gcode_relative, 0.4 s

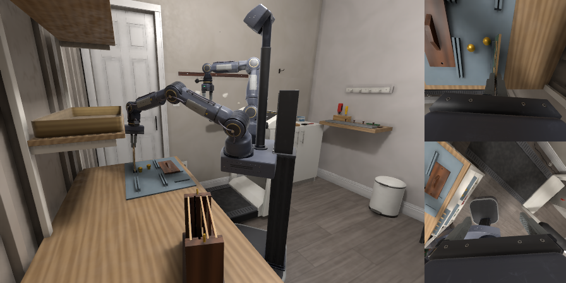R 389 -219 395, 0 0 -100, 0 -100 0, 110. L 681 236 155, 8 8 -99, 69 71 11, 3. Base. Camera -165 1108 471, 35 -90 -25, -93 -36 0

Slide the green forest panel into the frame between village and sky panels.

T1 G91 G1 X-0.3 Y-0.3 Z0.0
T2 G91 G1 X-71.3 Y2.5 Z34.2 A-0.3 B0.4 C-1.4 S0.0
